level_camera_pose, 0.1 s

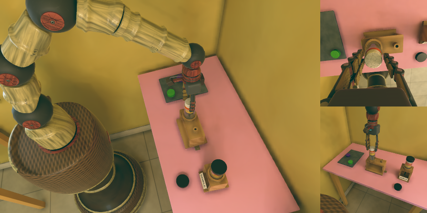R 55 820 522, -1 100 -1, 18 -1 -98, 52. Base. Camera 1035, -8 85 53, 100 9 0
R514705380499600499518499402052 B500500500

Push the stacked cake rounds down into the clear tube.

R514703380
